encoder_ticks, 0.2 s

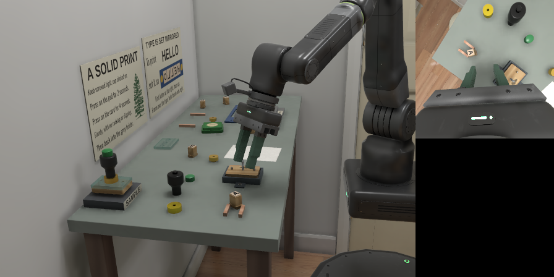R joints -55 25 91 -6 44 18, 425 380 85, 26 25 -93, 65 -76 -2, 40. Torso joints 295. Base. Camera 289 1219 441, 24 -91 -33, -97 -23 -6
1424,2327,3082,1982,2545,2250,40,295,0,0,2048

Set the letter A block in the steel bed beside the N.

1406,2372,3026,2013,2542,2140,40,295,0,0,2048
